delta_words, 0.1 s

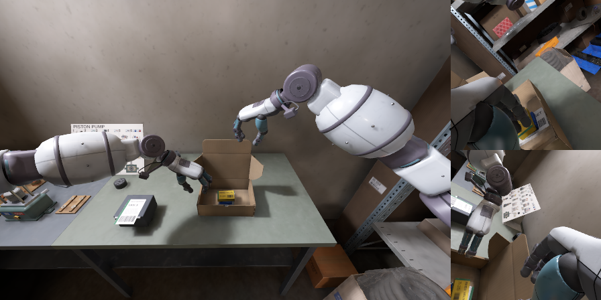R 88 279 507, -1 98 20, -89 -10 45, 38, tips 22 29 153, 30 87 154, 6 87 155. L -119 490 451, 13 99 9, -99 13 3, 39, tips 21 -28 153, 30 -88 155, 6 -88 154. Base. Head 0 33. Camera 622, 0 54 84, 100 0 0

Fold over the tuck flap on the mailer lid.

R left 12 up 3 away 3 cw 9 tipleft 3 open 1t500499500i500500500m500500500 L right 1 down 35 away 1 open 1t500500500i500500499m500500500 B500500500
